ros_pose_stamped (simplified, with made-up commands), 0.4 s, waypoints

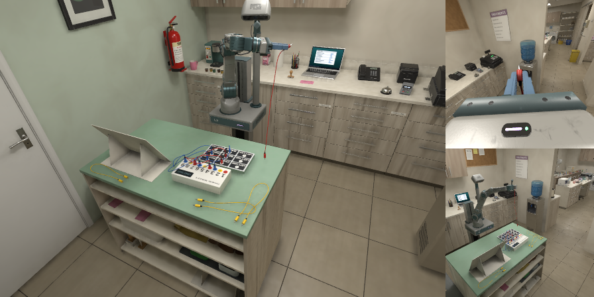R 387 476 655, -45 89 -12, 89 45 0, 12. Base. Camera 1626 830 996, -70 -41 -58, -47 88 -6
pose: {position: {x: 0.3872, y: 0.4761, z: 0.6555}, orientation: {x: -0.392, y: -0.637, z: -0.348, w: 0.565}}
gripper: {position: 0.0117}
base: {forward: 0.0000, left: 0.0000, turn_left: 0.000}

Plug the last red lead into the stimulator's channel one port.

pose: {position: {x: 0.3643, y: 0.4729, z: 0.6865}, orientation: {x: -0.409, y: -0.615, z: -0.373, w: 0.561}}
gripper: {position: 0.0002}
